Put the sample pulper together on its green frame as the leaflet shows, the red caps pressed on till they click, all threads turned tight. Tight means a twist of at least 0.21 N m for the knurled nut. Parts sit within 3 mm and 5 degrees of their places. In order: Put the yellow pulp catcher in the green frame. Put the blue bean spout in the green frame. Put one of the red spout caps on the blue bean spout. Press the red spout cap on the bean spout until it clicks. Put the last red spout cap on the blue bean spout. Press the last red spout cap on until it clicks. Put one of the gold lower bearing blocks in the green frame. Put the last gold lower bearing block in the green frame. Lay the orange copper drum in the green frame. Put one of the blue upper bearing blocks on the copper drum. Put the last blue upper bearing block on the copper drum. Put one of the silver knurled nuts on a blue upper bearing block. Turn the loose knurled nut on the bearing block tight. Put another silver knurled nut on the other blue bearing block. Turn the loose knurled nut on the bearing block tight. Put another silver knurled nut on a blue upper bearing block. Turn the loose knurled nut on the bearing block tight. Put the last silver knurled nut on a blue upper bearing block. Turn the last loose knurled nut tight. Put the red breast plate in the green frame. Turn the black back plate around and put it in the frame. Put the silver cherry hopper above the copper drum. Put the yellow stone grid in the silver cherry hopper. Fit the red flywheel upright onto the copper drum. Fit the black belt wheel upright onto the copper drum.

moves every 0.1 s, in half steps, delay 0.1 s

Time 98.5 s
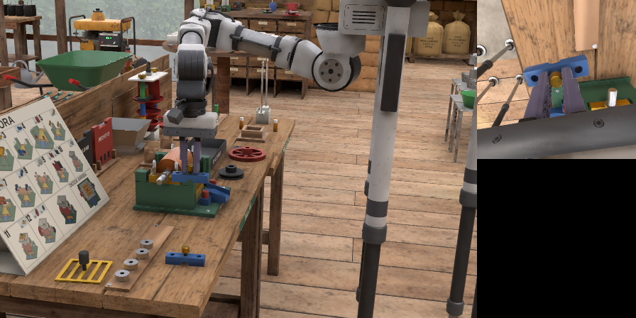C518 R475609588500600500401500511015e483541677

R481476627501506499500e565500613
R481482627500506500500
R481486627500504500500
R482490628503504500500
R482494628503506500500
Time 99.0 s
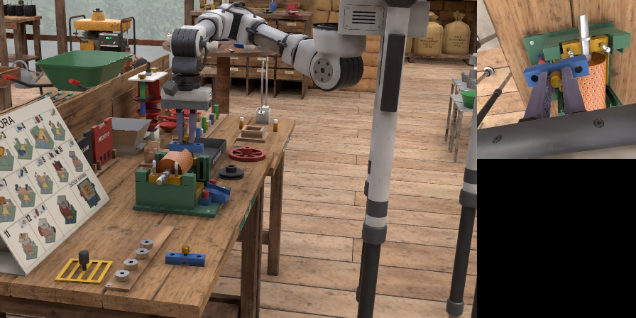C518 R470604622500600500401500515015e503541705

R482498626
R482506617500504500500
R486516603500504500500
R490526568
R494530531
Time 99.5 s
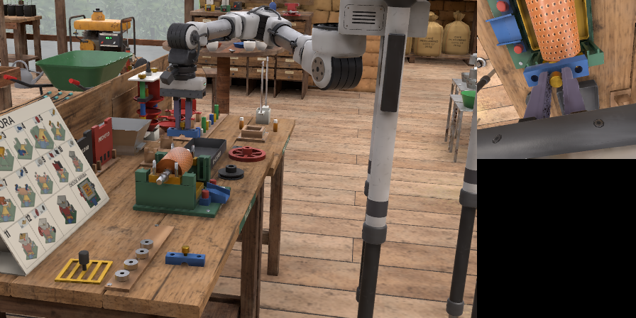C518 R466607651500600500402500519015e523546720

R497520508
hold
R501498499500502500500
hold
hold
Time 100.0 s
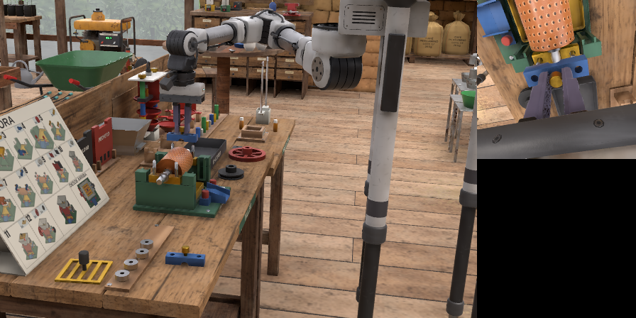C518 R466610652501600500402500519015e523547720

R500504500
R501510501499498501500
R501514501
R501518501
R501530501
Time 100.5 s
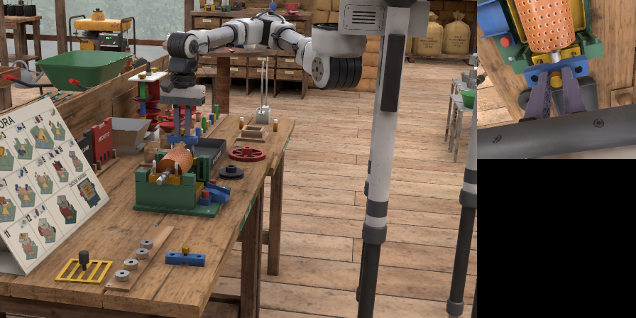C518 R466613652500600500402500518015e524549721

R500540500
R500538500
R500530500
R501516499
hold
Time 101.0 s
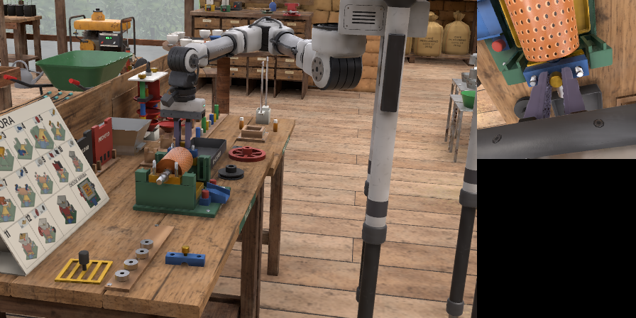C518 R466621652500600500402500519015e523553721

R500500500
hold
R500502500500500500510
R500502500500502500508
hold
R500500500500500500500
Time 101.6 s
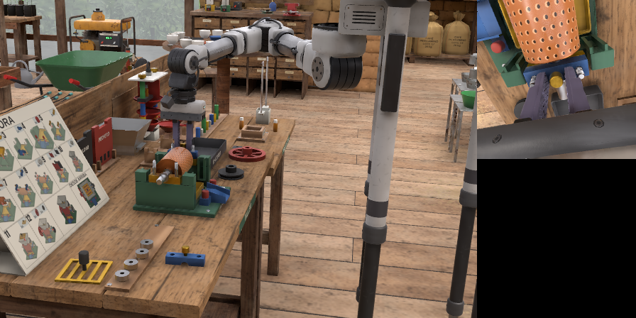C518 R466622652500600500402500519023e523553721

R500496500
R500476500
R502454493500500500507
R503450463
R507458427500498500500
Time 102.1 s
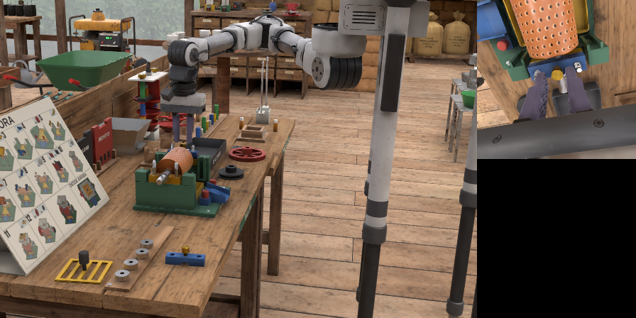C518 R466614649500600500402500519023e521549720

R509478394
R511496376500498500500
R511508370500498500500e402502422
R511514370500498500500
R513516370499498499500
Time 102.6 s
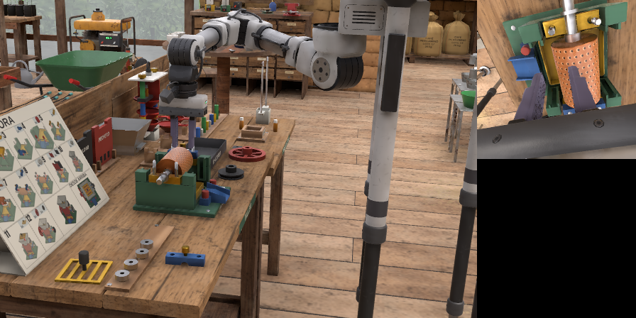C518 R469613616500600500401500517030e498546701

R513516370500496500500
R512516369
R511516370499498501500
R511518370497498500500
R512520371
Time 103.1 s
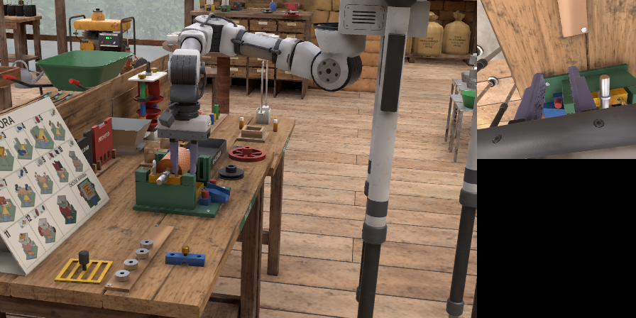C518 R472617581500600500401500515030e479548669

R512522371500498500500
R511526373499496501500
R509532380
R509538394500498500500
R507540429
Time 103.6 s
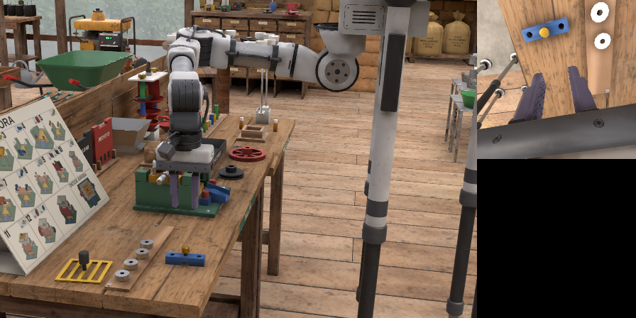C518 R475626545500600501401500512030e473554636

R502536465
R497522489
hold
hold
hold
R500518500
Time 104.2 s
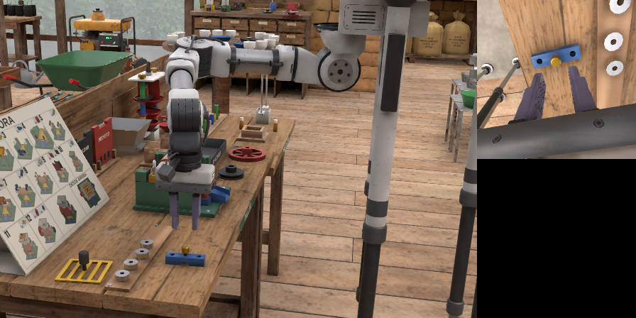C518 R475630543500600501401500512030e473557631

R500538500499498501500
R500554500e499536499
R500556500
R500546500
R500530500
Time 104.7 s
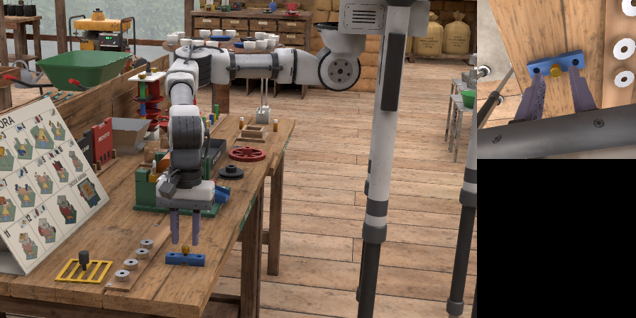C518 R475642543500600500401500511030e473564630

hold
R500504500
R500500500500500500470
hold
hold
hold
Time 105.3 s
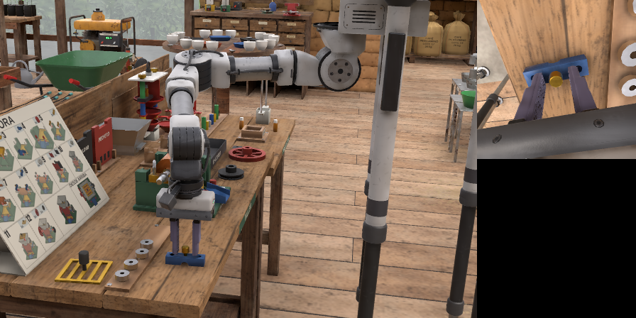C518 R475645543500600500401500511027e473565630

hold
hold
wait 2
R499478504
R497452514
R489432544
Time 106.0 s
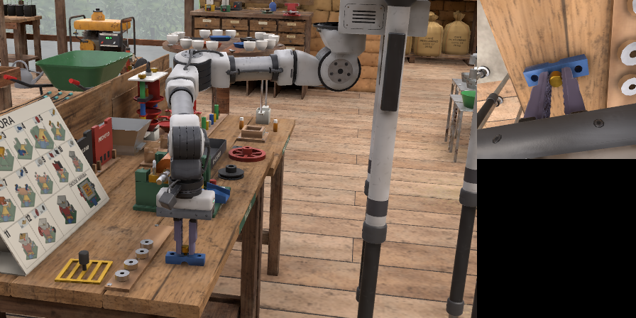C518 R475640544500600500401500511015e473562632

R482424573500502500500
R476428596501504499500
R474434606501504499500
R474440608500504500500
R473444610
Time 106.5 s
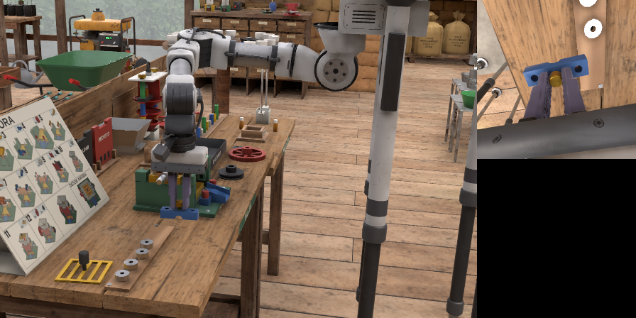C518 R470623566500600500401500514015e475551658

R473446613501504499500
R471448614501504499500
R471452614500504500500
R471458614500504500500
R474470606
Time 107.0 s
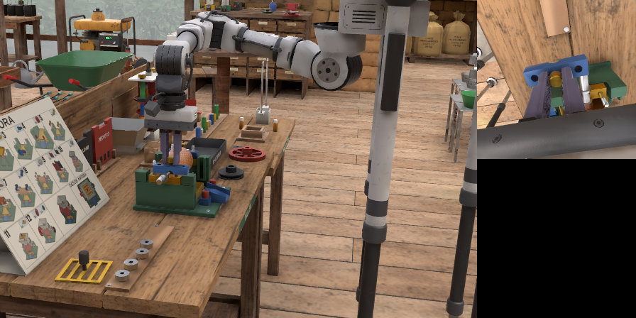C518 R462609597500600500402500517015e487544686

R479486590501502499500
R486508558
R492522527501502501500
R497518506
R500506500500500500500
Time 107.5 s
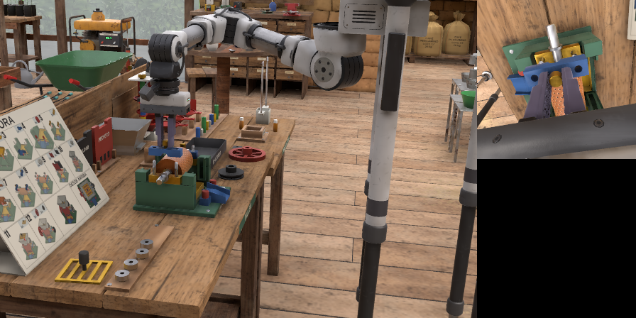C518 R458610613500600500402500519015e494545696

hold
hold
R499504501
R499510504
R500514503
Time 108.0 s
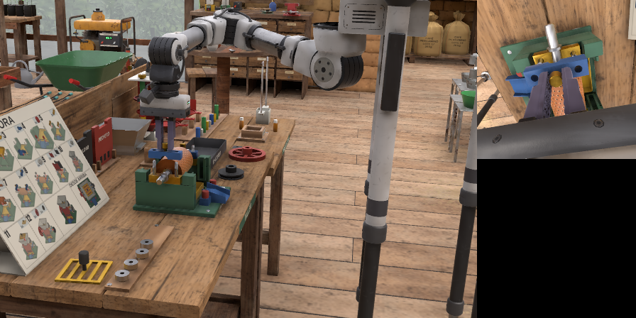C518 R458611614500600500402500519015e494545696

R500518500
R500530500e497524503
R500540500e496528501
R500538500
R500528500499502501500
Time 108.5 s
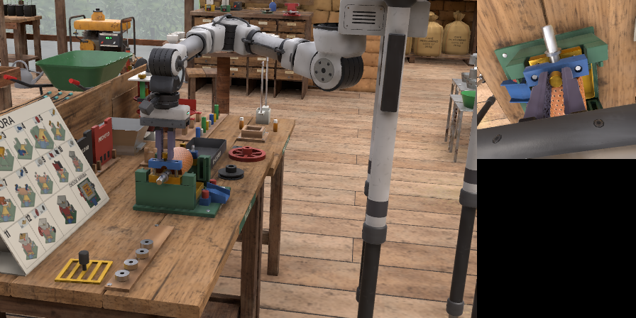C518 R458619614500600500402500519015e493551696

R500514500
R501504501500500500500
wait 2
R500502500500500500510
R500502500500500500508
hold
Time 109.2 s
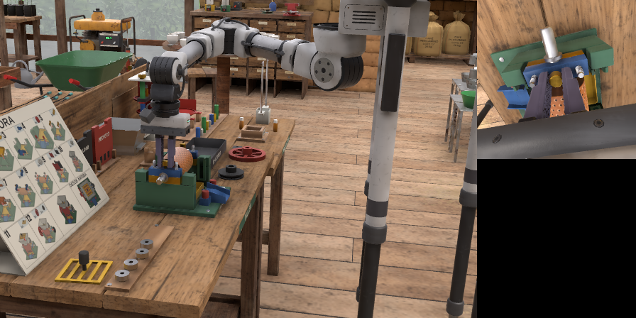C518 R458621614500600500402500520016e493552697

hold
hold
hold
R500486500
R500464500
R499452484500502500517
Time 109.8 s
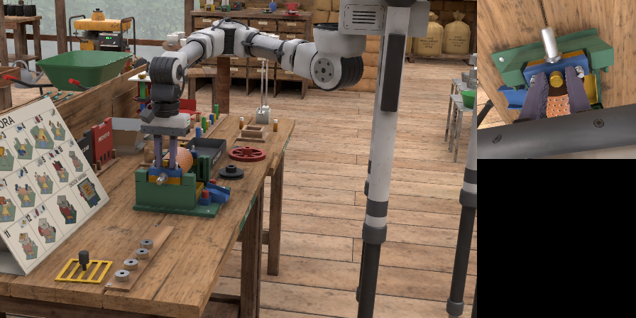C518 R458618614500600500402500520023e493550697

R496454459500508500500
R496474426501514499500
R493502398501520499500
R493524381500524500500
R494532378499524501500
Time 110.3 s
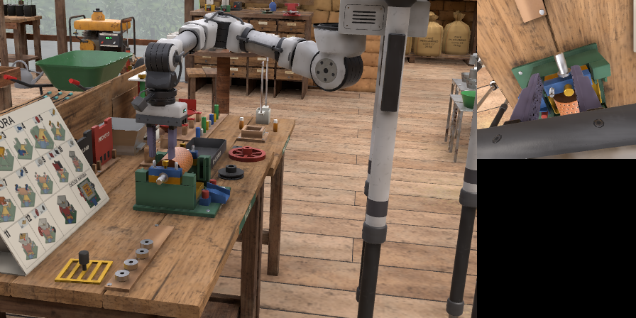C518 R457614592500600500406500534040e482547678

R492536380499524501500
R492540380499524499500
R493546387499522499500
R493554401499520501500
R496554426499516501500
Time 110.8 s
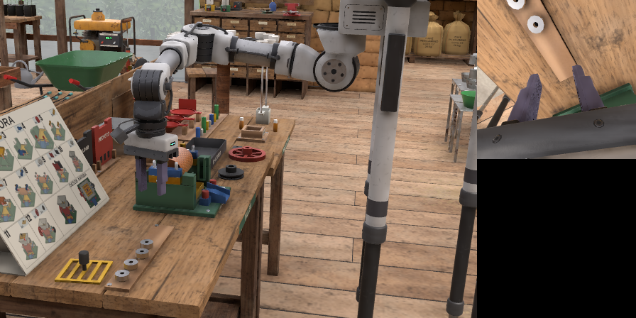C518 R455624564501600500414500552040e473554648

R498548460
R497532486
R497514497
hold
R500500500500502500500
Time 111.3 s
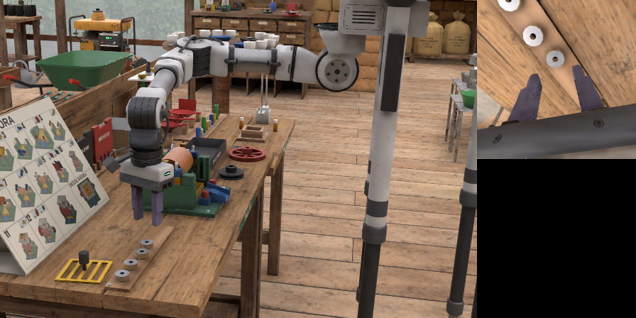C518 R454633556500600500417500556040e473558643

R500500500
hold
R499506501500496500500
R500520500500488500500
R501536501500482500500
